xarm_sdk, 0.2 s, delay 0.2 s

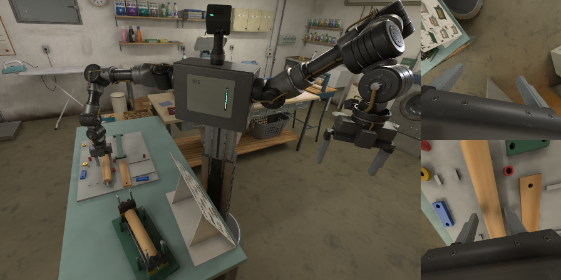R 244 -599 889, 0 0 -100, -72 69 0, 54. L 427 486 1357, 0 0 -100, 0 100 0, 110. Base. Camera 946 292 1668, -81 -28 -52, -35 94 5
right.set_servo_cartesian([244.2, -599.0, 889.3, 179.9, -0.1, -133.6])
right.set_gripper_position(417)
left.set_servo_cartesian([427.3, 486.1, 1356.5, -180.0, 0.0, -180.0])
left.set_gripper_position(850)
base.move(0.0, 0.0, 0.0)

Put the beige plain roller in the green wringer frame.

right.set_servo_cartesian([247.8, -595.0, 853.4, 179.9, 0.0, -133.6])
left.set_servo_cartesian([426.8, 485.4, 1357.0, -180.0, 0.0, -180.0])
base.move(0.1, -0.1, 0.0)
